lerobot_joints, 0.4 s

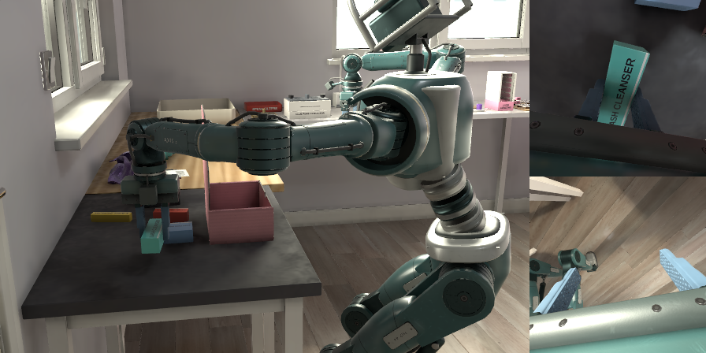R joints 30 110 -27 113 108 -87 13, 314 -475 144, 0 0 -100, 0 -100 0, 110. L joints 102 70 -104 90 94 -87 -43, 460 433 65, -1 0 -100, -89 -46 1, 35. Torso joints 253. Base. Camera -205 1312 480, 41 -87 -26, -91 -42 -1
{"right_j1.pos": 29.5, "right_j2.pos": 110.2, "right_j3.pos": -27.1, "right_j4.pos": 113.0, "right_j5.pos": 107.6, "right_j6.pos": -86.8, "right_j7.pos": 13.0, "right_grip.pos": 100, "left_j1.pos": 101.9, "left_j2.pos": 70.2, "left_j3.pos": -104.5, "left_j4.pos": 90.1, "left_j5.pos": 94.3, "left_j6.pos": -87.0, "left_j7.pos": -43.2, "left_grip.pos": 32, "t1.pos": 253.2, "forward.pos": 0.0, "left.pos": 0.0, "turn_left.pos": 0.0}

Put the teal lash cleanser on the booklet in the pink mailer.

{"right_j1.pos": 29.7, "right_j2.pos": 110.3, "right_j3.pos": -27.3, "right_j4.pos": 113.2, "right_j5.pos": 107.7, "right_j6.pos": -86.6, "right_j7.pos": 12.9, "right_grip.pos": 100, "left_j1.pos": 102.6, "left_j2.pos": 72.6, "left_j3.pos": -103.9, "left_j4.pos": 93.3, "left_j5.pos": 93.9, "left_j6.pos": -88.2, "left_j7.pos": -42.3, "left_grip.pos": 30, "t1.pos": 253.2, "forward.pos": -0.1, "left.pos": 0.0, "turn_left.pos": 0.0}
